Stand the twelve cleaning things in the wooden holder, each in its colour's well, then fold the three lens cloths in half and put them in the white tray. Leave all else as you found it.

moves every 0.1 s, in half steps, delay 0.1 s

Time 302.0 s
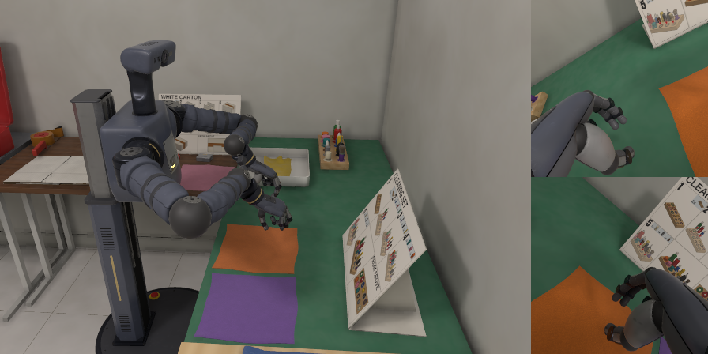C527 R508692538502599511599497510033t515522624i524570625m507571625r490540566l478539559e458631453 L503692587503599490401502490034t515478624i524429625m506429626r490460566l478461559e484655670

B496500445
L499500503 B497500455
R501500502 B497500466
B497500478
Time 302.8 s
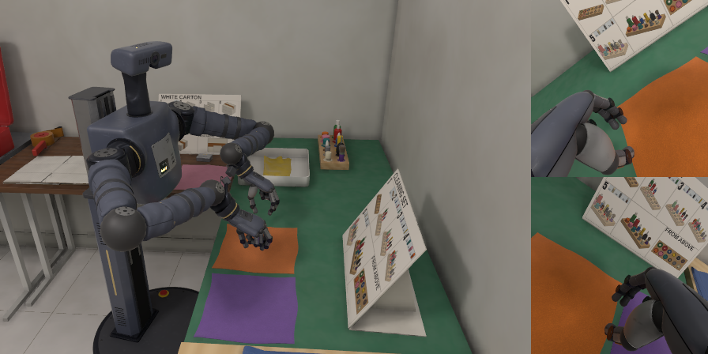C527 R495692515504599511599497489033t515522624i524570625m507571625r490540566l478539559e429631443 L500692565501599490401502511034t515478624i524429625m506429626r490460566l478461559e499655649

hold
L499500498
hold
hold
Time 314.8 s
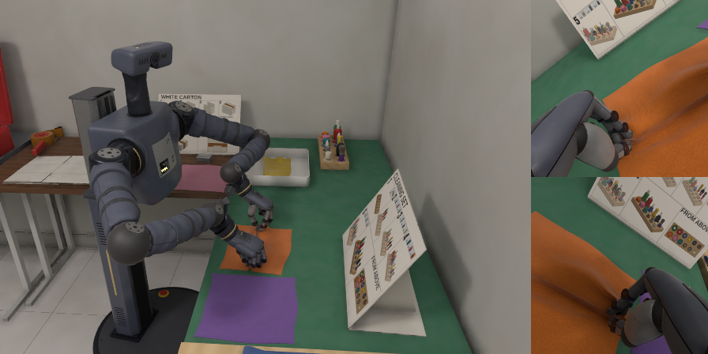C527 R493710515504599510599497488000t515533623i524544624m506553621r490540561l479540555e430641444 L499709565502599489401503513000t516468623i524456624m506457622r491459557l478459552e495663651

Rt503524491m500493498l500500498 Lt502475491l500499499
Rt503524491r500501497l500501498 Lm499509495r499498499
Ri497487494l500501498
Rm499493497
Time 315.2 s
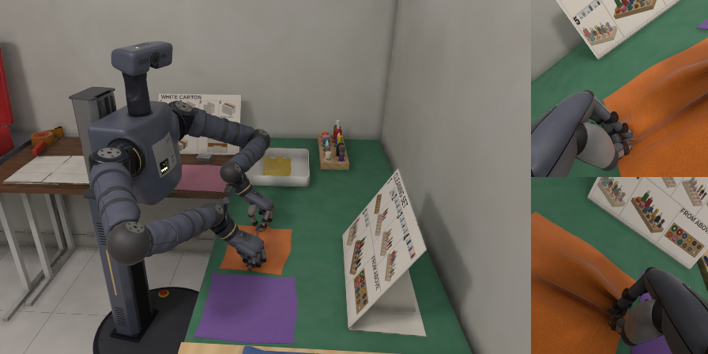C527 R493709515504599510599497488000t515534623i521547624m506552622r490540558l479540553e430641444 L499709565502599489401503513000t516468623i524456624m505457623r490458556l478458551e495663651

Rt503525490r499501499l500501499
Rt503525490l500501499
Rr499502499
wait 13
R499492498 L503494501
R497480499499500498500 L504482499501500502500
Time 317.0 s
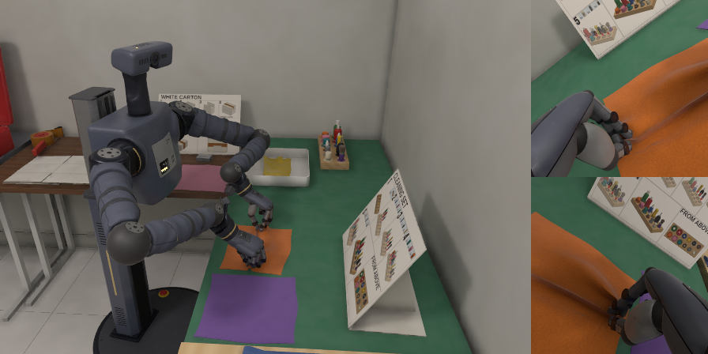C527 R493709515504599510599497487000t515534623i523546624m506552622r490543556l478542551e430641444 L499709565502599489401503513000t516468623i524456624m506457623r490457556l478458551e495663651

R500466500 L504468499e509480496
R500454500 L502454499t502475490e511476495
R500448500 L500448500e511474495
R503446501500498500500 L500446500500498500500e512472492
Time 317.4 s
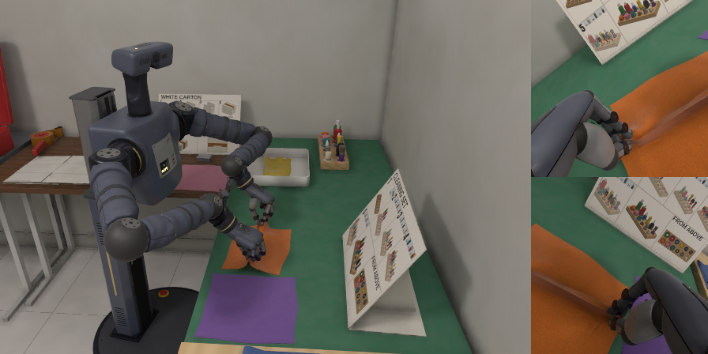C527 R493701515505599510599496487000t515534623i523546624m506552622r490543556l478542551e429638443 L500702564501599489401503513000t516468623i524456624m506457623r490457556l478458551e497660651

R503446501 L501446502
R503446501 L502444499
R503444501 L500444500
R502444499499498503500 L500446500
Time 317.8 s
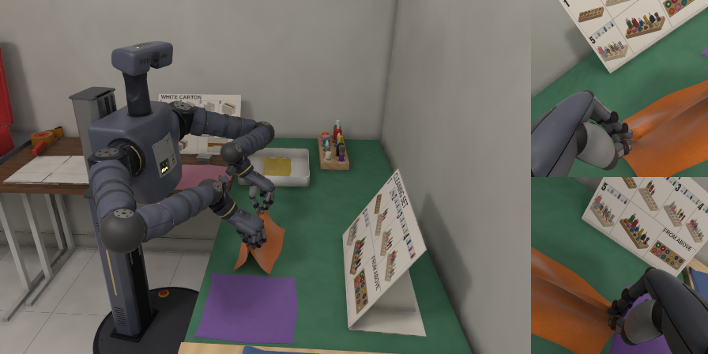C527 R494690515505599510599496488000t515534623i523546624m506552622r490543556l478542551e428632442 L500690564501599489401503512000t516468623i524456624m506457623r490457556l478458551e499654649

R502446499 L502446499e513454494
R502446499 L503446501e513438494
R503446501e496468501 L503446501500498500500e511432498
R503446501 L500446500e509432499
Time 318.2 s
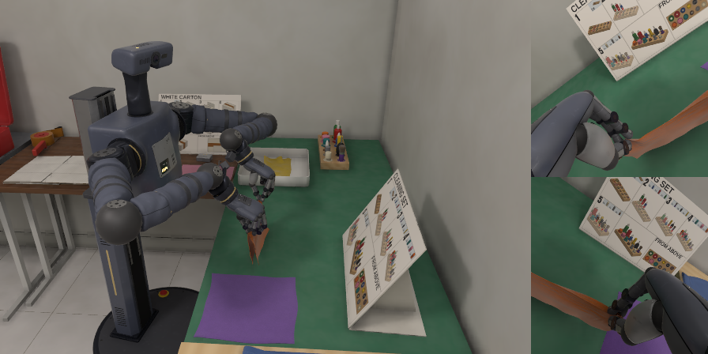C527 R494678515504599510599497489000t515534623i523546624m506552622r490543556l478542551e427626442 L501678564502599489401503511000t516468623i524456624m506457623r490457556l478458551e501645648

R503446501 L500446500e505432497
R502450499e498490501 L500452500e501438502
R502462499500498500500e496482501 L502460499e499450503
R502472499 L502470499e497460499
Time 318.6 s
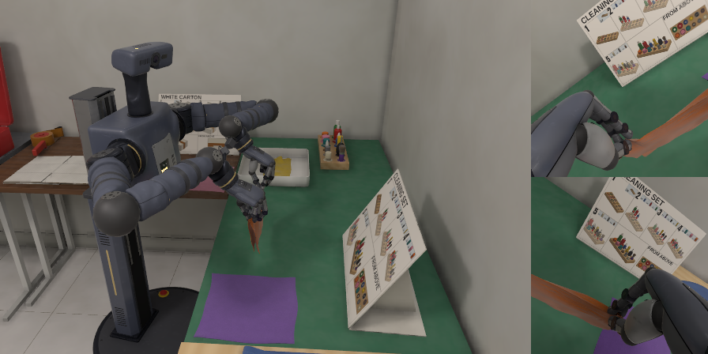C527 R495667515504599510599497489000t515534623i523546624m506552622r490543556l478542551e426621443 L501667564502599489401503511000t516468623i524456624m506457623r490457556l478458551e503631647

L501486502
L499496503
R500500500
hold
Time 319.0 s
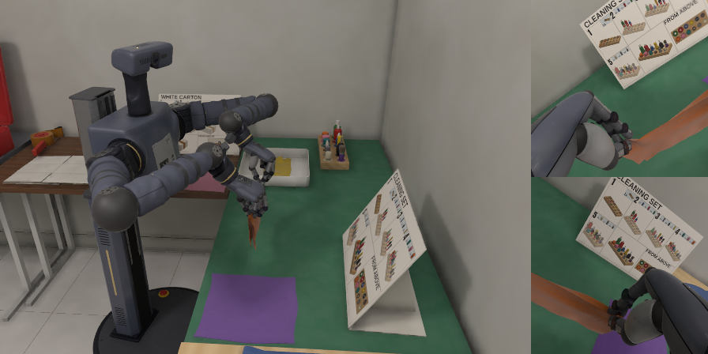C527 R495664515504599510599497490000t515534623i523546624m506552622r490543556l478542551e426618443 L501664564502599489401503511000t516468623i524456624m506457623r490457556l478458551e502626648

hold
L500500500
hold
hold
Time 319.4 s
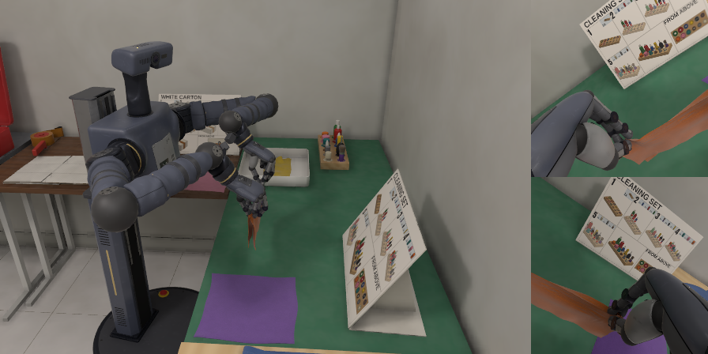C527 R495664515504599510599497490000t515534623i523546624m506552622r490543556l478542551e426618443 L501664564502599489401503511000t516468623i524456624m506457623r490457556l478458551e502626648

hold
hold
hold
hold
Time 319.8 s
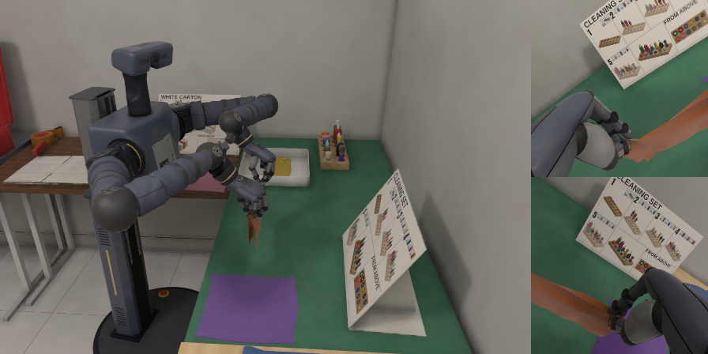C527 R495664515504599510599497490000t515534623i523546624m506552622r490543556l478542551e426618443 L501664564502599489401503511000t516468623i524456624m506457623r490457556l478458551e502626648

hold
hold
hold
hold
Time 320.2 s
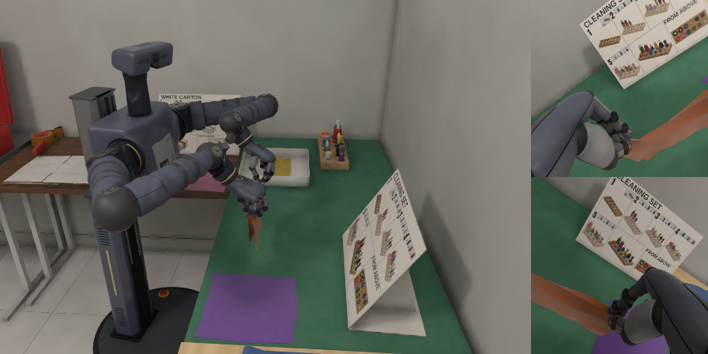C527 R495664515504599510599497490000t515534623i523546624m506552622r490543556l478542551e426618443 L501664564502599489401503511000t516468623i524456624m506457623r490457556l478458551e502626648

hold
hold
hold
hold
hold
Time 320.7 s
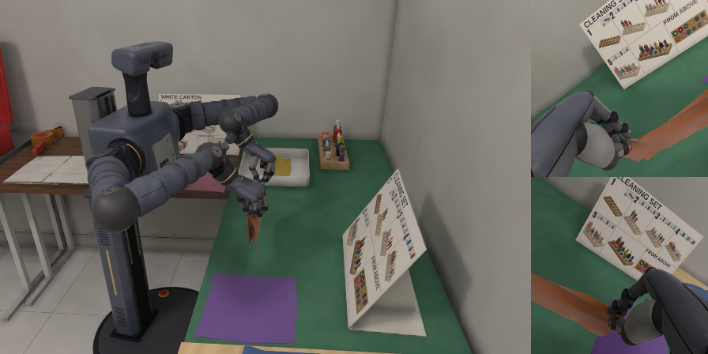C527 R495664515504599510599497490000t515534623i523546624m506552622r490543556l478542551e426618443 L501664564502599489401503511000t516468623i524456624m506457623r490457556l478458551e502626648

hold
B500500505
B500500516
B500500530
R502500503 L501500504 B500500542
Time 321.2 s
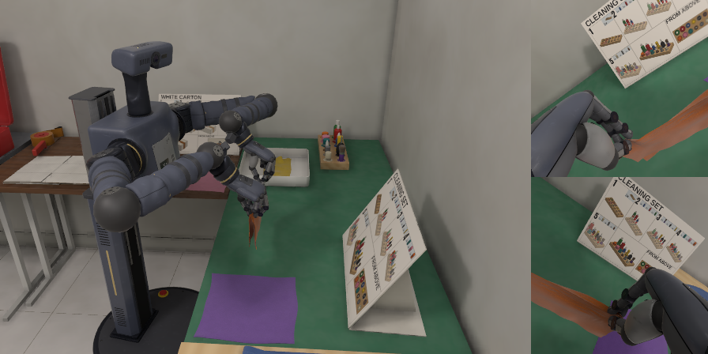C527 R496664516504599510600497492000t515534623i523546624m506552622r490543556l478542551e428618443 L501664566502599490400503509000t516468623i524456624m506457623r490457556l478458551e501626650

B500500552
R501498504 B500500561
L499500503500498500500 B500500568
B500500574
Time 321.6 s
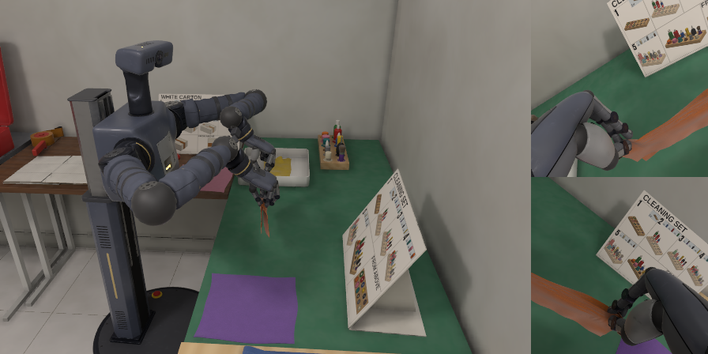C527 R504664533502599511600497507000t515534623i523546624m506552622r490543556l478542551e448618450 L502664583503599490400503494000t516468623i524456624m506458623r490457556l478458551e489626665

B500500577
B500500578
R500500500 B500500577
B500500574
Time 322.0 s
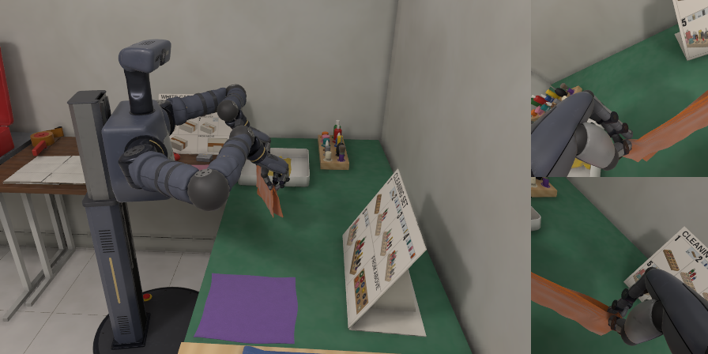C527 R511664560500599511596497529000t515535623i523546624m506552622r490543556l478542551e475618466 L498664607506599491404503471000t516468623i524456624m506458623r490457556l478458551e467626685

B500500569
B500500561
B500500552
B500500542
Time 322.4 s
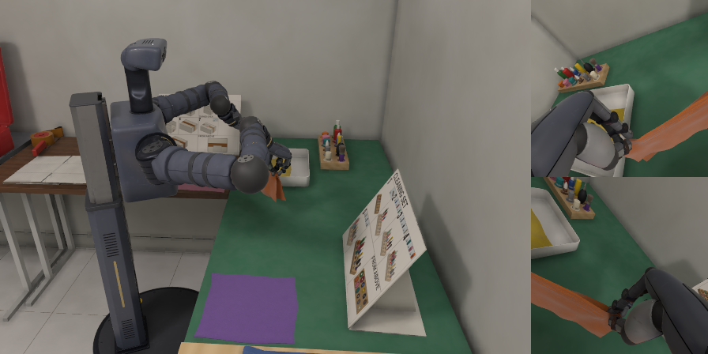C527 R512664585497599510588497548000t515535623i523546624m506552622r490543556l478542551e496618486 L489664629507599492413503452000t516468623i524456624m506458623r490457556l478458551e443626698

L501500497 B500500531
R501500497 B500500518
hold
R499500496 L501498497500502500500
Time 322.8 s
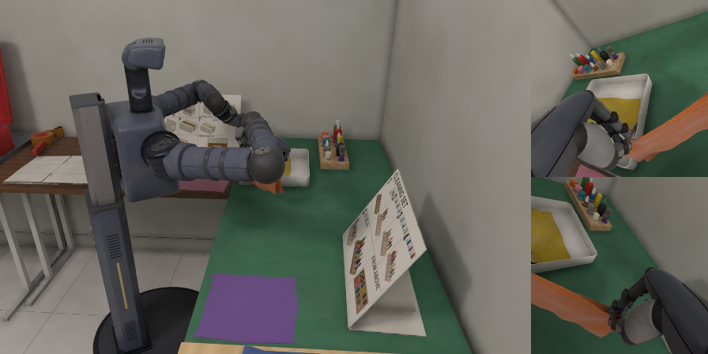C527 R511664596497599510582497556000t515535623i523546624m506552622r490543556l478542551e505618497 L484664638508599493418503443000t516468623i524456624m506458623r490457556l478458551e431626702

hold
hold
hold
hold
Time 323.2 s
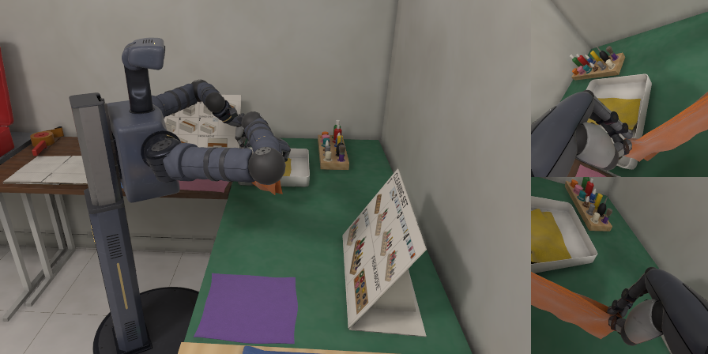C527 R511664596497599510582497556000t515535623i523546624m506552622r490543556l478542551e505618496 L484664638508599493417503444000t516468623i524456624m506458623r490457556l478458551e431626702

hold
R499500506500502500500 L503498508500502500500
R497498514500504500500 L504498517500504500500
R497498524500506500500 L504498528500506500500
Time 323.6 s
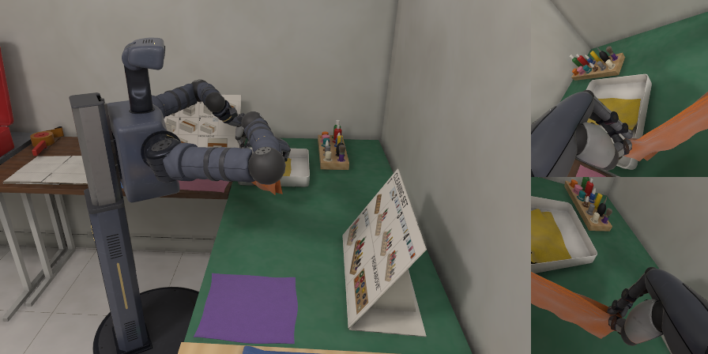C527 R511664596497599510583497556000t515535623i523546624m506552622r490543556l478542551e505618497 L484664638508599493417503444000t516468623i524456624m506458623r490457556l478458551e430626703

R497496528500508500500 L507498536500508500500
R495496532500512500500 L512496543500510500500
R494496538500512500500 L513494549500512500500
R494496545500514500500 L515494555500514500500
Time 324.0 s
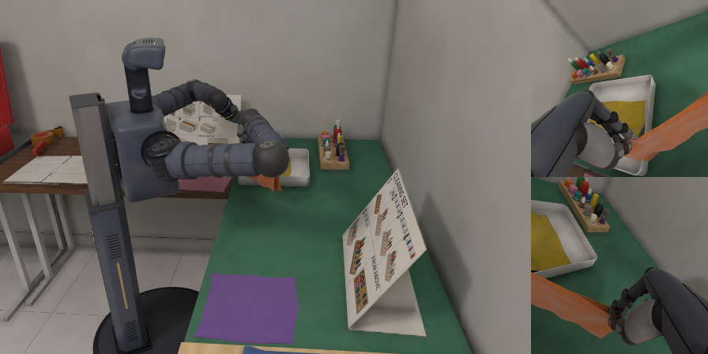C527 R510664602497599510586497551000t515535623i523546624m506552622r490543556l478542551e508616505 L486664645507599492414503449000t516468623i524456624m506458623r490457556l478458551e423627708

R493494550500516500500 L517496561499516498500
R492494556500518500500 L518496570499518498500
R489494560500518500500 L520494573500518500500
R491494562500518500500 L520492573500518500500
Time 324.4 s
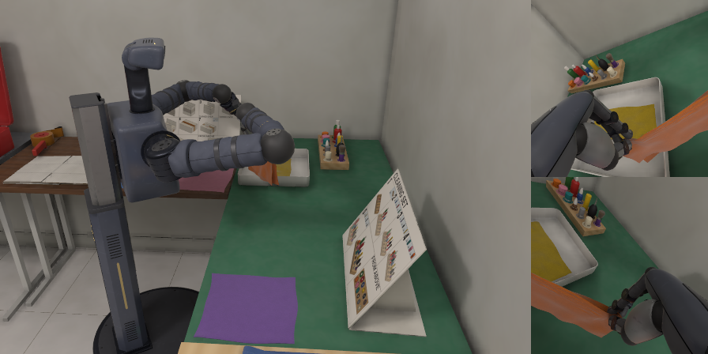C527 R508662613498599511591498540000t515535623i523546624m506552622r490543556l478542551e512613520 L489663658507599491408503460000t516468623i524456624m506458623r490457556l478458551e411629713

R491496562499518498500 L520496570500518500500
R491498562499518498500 L522498572500518500500e462502508
R489498563500518500500 L523498571502520499500e468502507
R489500563500520500500m499492496 L523498571501520497500e478504507
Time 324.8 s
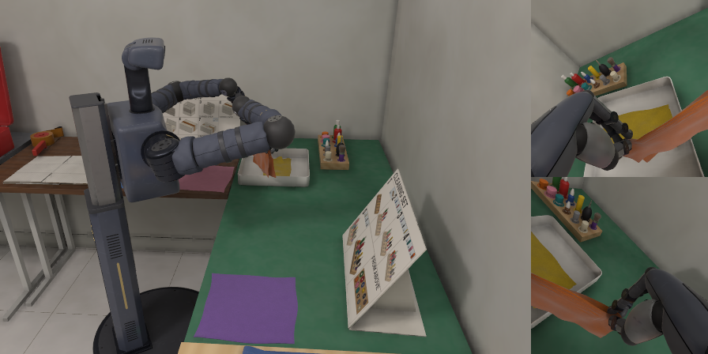C527 R506662626500599510596497528000t515535623i523546624m506552622r490543556l478542551e512610539 L493662674505599490404502472000t516468623i524456624m506458623r490457556l478458551e401631716

R490502564502520499500 L523500571499520498500e483506504
R490502564502520499500 L525502570500520500500
R490502564500520500500 L524504568502520499500
R490502564500518500500 L523502567502520499500
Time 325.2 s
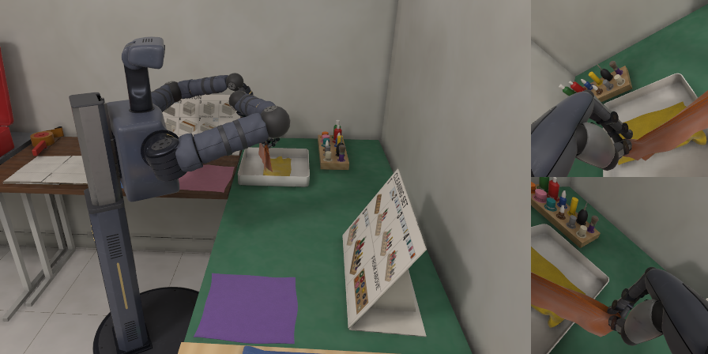C527 R504662640502599511599497513000t515535623i523546624m505551622r490543556l478542551e509610557 L498662689504599489401502487000t516468623i524456624m506458623r490457556l478458551e398632717

R490504564500518500500 L522502565500518500500
R490508557502518499500 L522508558500518500500
R492516549502516499500 L520516549502516499500
R497524535500510500500 L515524533502510499500
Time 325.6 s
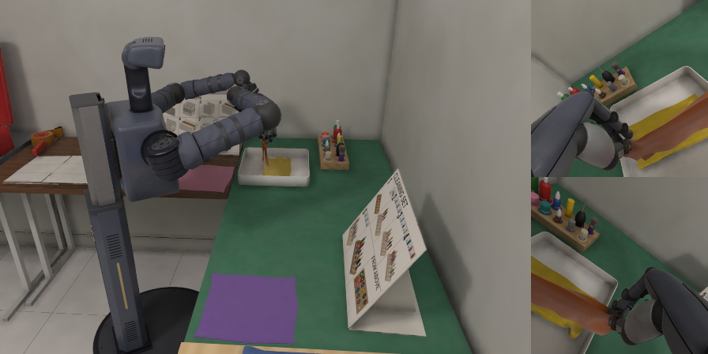C527 R502663652502599510600497501000t515535623i523546624m504551622r490543556l478542551e503610573 L503662702502599489400502499000t516468623i524456624m506458623r490457556l478458551e401633716

R500532522500504500500 L509532521
R501532512502502499500 L503532512502502499500
R500528507m501494497e500526507 L503526508
R499520503e503528505 L501520504e499502503
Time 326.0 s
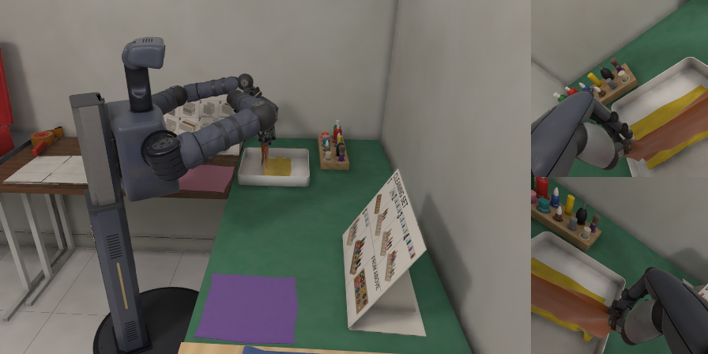C527 R501669659504599510600497494000t515535623i523546624m504550622r490543556l478542551e500614580 L505669709502599489400503506000t516468623i524456624m506458623r490457556l478458551e402636716

R501514502e504526502 L501516502
L501506502500502500500
Rt503525490
hold
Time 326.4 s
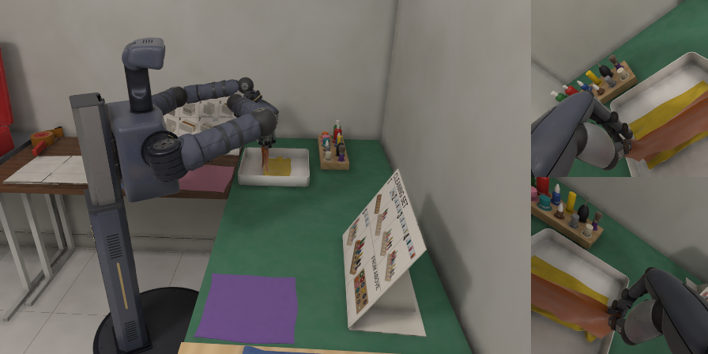C527 R501672660504599510600497494000t515535623i523546624m506551622r490543556l478542551e500619580 L506673710502599490400503507000t516468623i524456624m506458623r490457556l478458551e402637716

hold
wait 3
R499508498 L500504500
R500518500498502501500 L502508499
R502524499 L503512501
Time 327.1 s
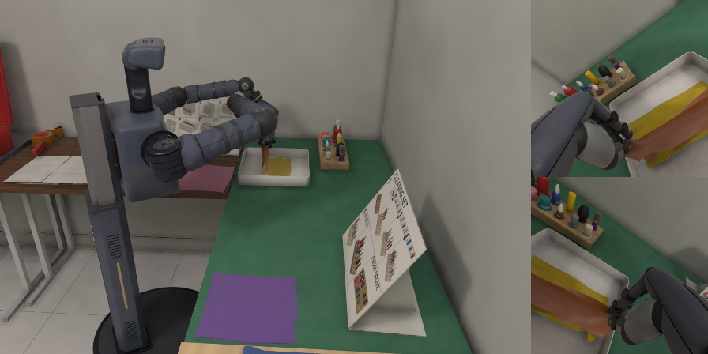C527 R501673660504599511600497494000t515535623i523546624m506551623r490543556l478542551e500619580 L506673710502599489400503507000t516468623i524456624m506458623r490457556l478458551e402637716

R502526499 L504514499
R504526499e503522501 L507514500
R506524498e505526497 L509514499500498500500
R512520497e507528493 L514514500
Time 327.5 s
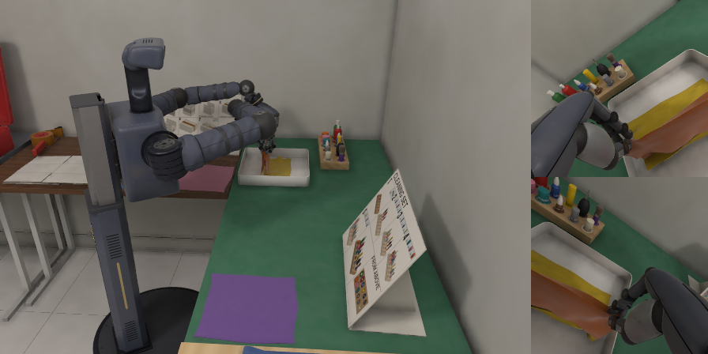C527 R502678660503599510600497493000t515535623i523546624m506551623r490543556l478542551e500623581 L507676710502599489400503507000t516468623i524456624m506458623r490457556l478458551e403638715

R519516497e507526493 L521514498
R531514496 L529512497
R541514497 L537512497
R544514494501500497500 L541514497
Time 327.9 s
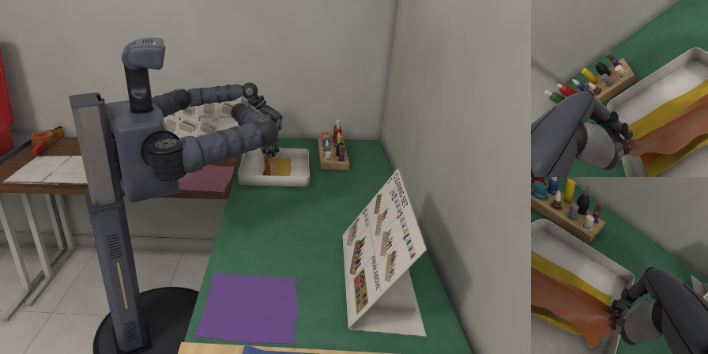C527 R506682660503599510600498493000t515535623i523546624m506551623r490543556l478542551e502628579 L511679709502599489400503506000t516468623i524456624m506458623r490457556l478458551e407639714

R543514496 L541516497501500497500
R540516495 L538518496
R538516496 L537520497501500497500
R538518496501500497500 L537524497
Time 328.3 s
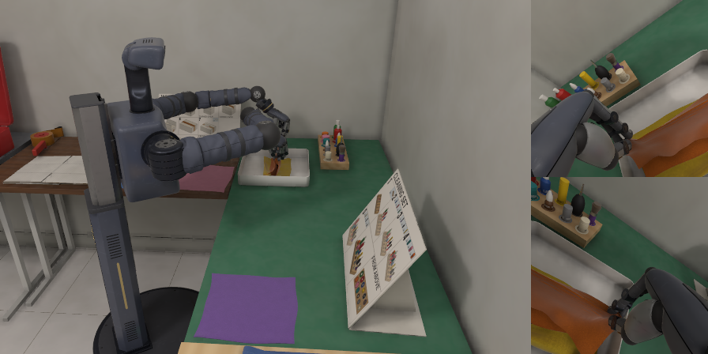C527 R514685659504599510600496493000t515535623i523546624m506551623r490543556l478542551e503629577 L519682709503599489400504506000t516468623i524456624m506458623r490457556l478458551e415641711

R536520496 L537526497501500497500
R531524496499500496500 L532528498
R529526497 L528528498499500496500
R527526497499500496500 L528530498
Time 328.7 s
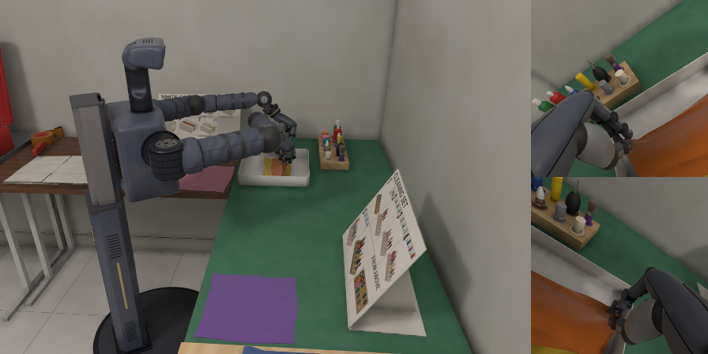C527 R523690658506599510600495493000t515535623i523546624m506551623r490543556l478542551e504631576 L527688708504599489400505506000t516468623i524456624m506458623r490457556l478458551e423644707

R524526496 L525532498499500496500
R524528496501500497500 L523530499
R522526497499500496500 L522528500502500496500
R521524498 L521528498
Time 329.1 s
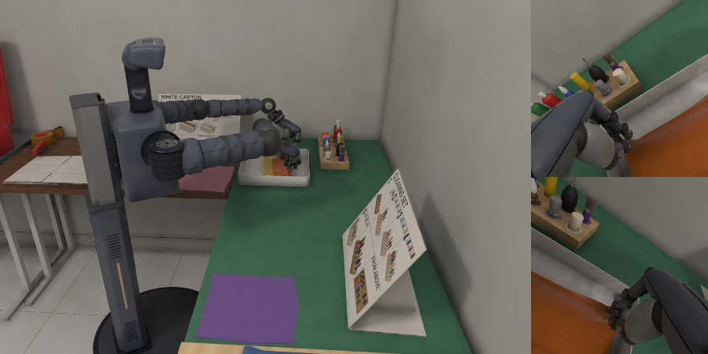C527 R529696658508599510599492493000t515535623i523546624m506551623r490543556l478542551e504634576 L533695708507599488400508506000t516468623i524456624m506458623r490457556l478458551e428648703

R518522498m499493496 L518526498501500497500
R515520497501500497500 L516522499
R513518498 L513520498
R511516498 L511516498501500497500
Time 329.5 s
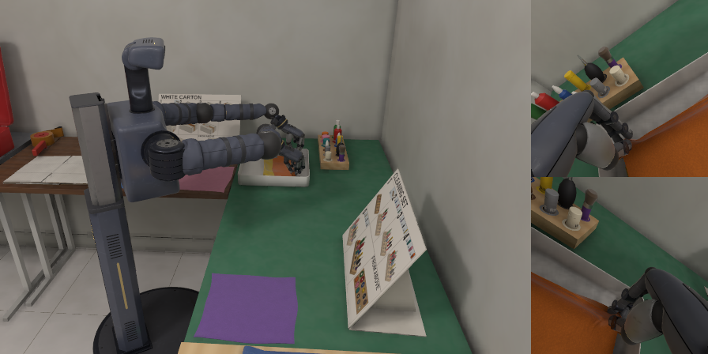C527 R533701658510599509599490493000t515535623i523546624m505551622r490543556l478542551e504637576 L537700708508599489401509507000t516468623i524456624m506458623r490457556l478458551e432650699

R509512499 L507512500
R506506498 L504506499
L503502501
R499500498
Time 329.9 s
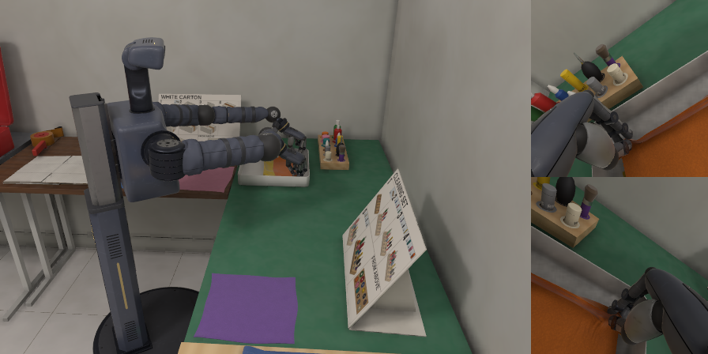C527 R535704658511599509599490493000t515535623i523546624m505551622r490543556l478542551e504639576 L539703707510599489401510506000t516468623i524456624m506458623r490457556l478458551e434652697

hold
Ri496488494 Lt502476491i495509495m499508494
Rt502517494i499496498m501499499r500500502l500499501 Lt501483495i497502499m500500498r500501502l500501501
Rt501501499i501511501m501510502r500499503l500499503 Lt500497499i501489501m501485501r500501503l501501503
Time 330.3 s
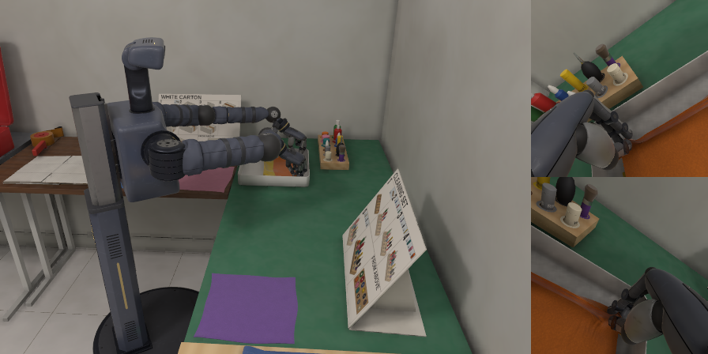C527 R535704658511599509599490493000t515535623i523546624m505551622r490543556l478542551e504639576 L539703707510599489401510506000t516467623i524455624m506457623r490457556l478458551e435652697

Rt500490501i501521502m501518503r500498508l501498506 Lt499508501i501479502m501478502r500502508l501502507
Rt500486501i500522500m500517502r500499505 Lt499512502i501479501m500480502r500501505l500501504
Li500484500m500484501
Rt500495501i499506500m500503500r500500502l500500502 Li499493500m500493501r500500502l500500502
